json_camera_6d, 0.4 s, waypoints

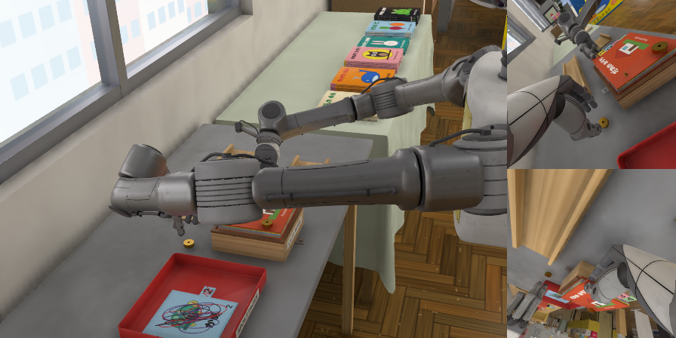R -11 49 1499, -33 44 -83, 18 90 41, 0, tips 18 44 132, 18 57 133, 7 48 68, -11 46 60. L -154 127 1377, 6 88 47, -36 46 -81, 33, tips 15 -26 134, 26 -75 136, 7 -75 135, -11 -43 71. Base. Camera 816, -5 -88 -47
{"right": {"position": [-0.011, 0.049, 1.499], "rotation": [-0.927, 0.012, 0.376, 0.176, 0.896, 0.406], "gripper": 0.000, "thumb": [0.018, 0.044, 0.132], "index": [0.018, 0.057, 0.133], "middle": [0.007, 0.048, 0.068], "ring": [-0.011, 0.046, 0.060]}, "left": {"position": [-0.154, 0.127, 1.377], "rotation": [0.929, 0.124, -0.348, -0.365, 0.458, -0.811], "gripper": 0.033, "thumb": [0.015, -0.026, 0.134], "index": [0.026, -0.075, 0.136], "middle": [0.007, -0.075, 0.135], "ring": [-0.011, -0.043, 0.071]}, "base": [0.000, 0.000, 0.000]}

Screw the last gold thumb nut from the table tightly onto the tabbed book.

{"right": {"position": [-0.011, 0.049, 1.499], "rotation": [-0.927, 0.013, 0.376, 0.177, 0.897, 0.405], "gripper": 0.000, "thumb": [0.026, 0.076, 0.114], "index": [0.023, 0.033, 0.120], "middle": [0.007, 0.048, 0.068], "ring": [-0.011, 0.046, 0.061]}, "left": {"position": [-0.152, 0.159, 1.396], "rotation": [0.930, 0.130, -0.345, -0.365, 0.455, -0.812], "gripper": 0.033, "thumb": [0.014, -0.028, 0.134], "index": [0.026, -0.074, 0.136], "middle": [0.007, -0.075, 0.135], "ring": [-0.011, -0.043, 0.071]}, "base": [0.000, 0.000, 0.000]}
